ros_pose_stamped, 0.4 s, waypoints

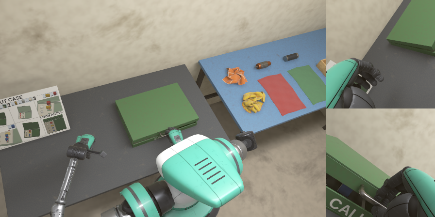R 390 -232 80, 60 -8 -80, 79 -11 60, 2, tips 15 38 124, 21 54 124, 4 55 125, -13 56 123, -27 53 110. L 402 240 343, 1 0 -100, -80 60 -1, 62, tips 15 -9 124, 21 -85 125, 4 -85 125, -13 -86 122, -28 -88 109. Base. Camera -194 384 1637, 41 -37 -83, -53 -84 12
right_pose: {position: {x: 0.3901, y: -0.2320, z: 0.0802}, orientation: {x: 0.716, y: 0.622, z: 0.210, w: 0.237}}
right_gripper: {position: 0.0017}
right_thumb: {thumb_x: 0.0153, thumb_y: 0.0380, thumb_z: 0.1240}
right_index: {index_x: 0.0212, index_y: 0.0542, index_z: 0.1242}
right_middle: {middle_x: 0.0037, middle_y: 0.0551, middle_z: 0.1250}
right_ring: {ring_x: -0.0127, ring_y: 0.0562, ring_z: 0.1226}
right_little: {little_x: -0.0272, little_y: 0.0532, little_z: 0.1095}
left_pose: {position: {x: 0.4022, y: 0.2400, z: 0.3428}, orientation: {x: -0.447, y: 0.895, z: -0.003, w: 0.003}}
left_gripper: {position: 0.0616}
left_thumb: {thumb_x: 0.0146, thumb_y: -0.0087, thumb_z: 0.1243}
left_index: {index_x: 0.0215, index_y: -0.0852, index_z: 0.1252}
left_middle: {middle_x: 0.0038, middle_y: -0.0853, middle_z: 0.1251}
left_ring: {ring_x: -0.0127, ring_y: -0.0859, ring_z: 0.1215}
left_little: {little_x: -0.0275, little_y: -0.0880, little_z: 0.1094}
base: {forward: 0.0000, left: 0.0000, turn_left: 0.000}

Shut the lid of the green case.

right_pose: {position: {x: 0.3889, y: -0.2321, z: 0.0764}, orientation: {x: 0.718, y: 0.621, z: 0.207, w: 0.236}}
right_gripper: {position: 0.0000}
right_thumb: {thumb_x: 0.0155, thumb_y: 0.0474, thumb_z: 0.1206}
right_index: {index_x: 0.0206, index_y: 0.0496, index_z: 0.1224}
right_middle: {middle_x: 0.0038, middle_y: 0.0537, middle_z: 0.1244}
right_ring: {ring_x: -0.0129, ring_y: 0.0539, ring_z: 0.1213}
right_little: {little_x: -0.0271, little_y: 0.0528, little_z: 0.1095}
left_pose: {position: {x: 0.4018, y: 0.2400, z: 0.3429}, orientation: {x: -0.447, y: 0.895, z: -0.003, w: 0.003}}
left_gripper: {position: 0.0614}
left_thumb: {thumb_x: 0.0147, thumb_y: -0.0084, thumb_z: 0.1242}
left_index: {index_x: 0.0214, index_y: -0.0848, index_z: 0.1252}
left_middle: {middle_x: 0.0039, middle_y: -0.0848, middle_z: 0.1251}
left_ring: {ring_x: -0.0127, ring_y: -0.0856, ring_z: 0.1215}
left_little: {little_x: -0.0276, little_y: -0.0877, little_z: 0.1094}
base: {forward: -0.0002, left: 0.0000, turn_left: 0.000}
